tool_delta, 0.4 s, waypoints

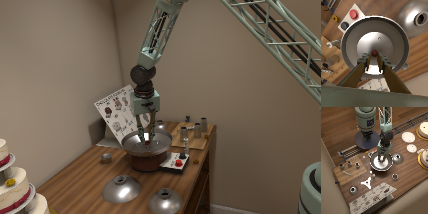R -107 530 1067, -6 98 17, -95 0 -32, 25. Camera 665, -2 33 94, 100 7 0

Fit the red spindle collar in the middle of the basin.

R502500509500500500489
